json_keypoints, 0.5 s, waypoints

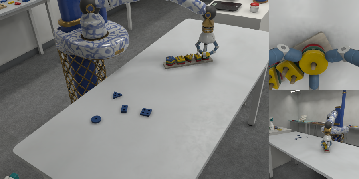R 522 427 32, 0 0 -100, 100 -3 0, 42, tips 0 -30 132, 24 14 132, -25 14 132. Base. Camera 1371 -798 833, -64 51 -57, 66 74 -7
{"arm": {"points": [522.0, 426.9, 152.3, 490.6, 427.8, 32.5, 552.4, 426.1, 32.2], "thumb": [0.0, -30.0, 132.1], "index": [24.4, 13.9, 131.6], "middle": [-25.0, 14.1, 131.9]}, "base": [0.0, 0.0, 0.000]}

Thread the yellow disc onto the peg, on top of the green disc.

{"arm": {"points": [521.8, 426.6, 150.6, 487.1, 427.7, 30.8, 555.5, 425.8, 30.5], "thumb": [0.0, -33.1, 132.6], "index": [27.0, 15.2, 132.2], "middle": [-28.1, 15.7, 133.1]}}
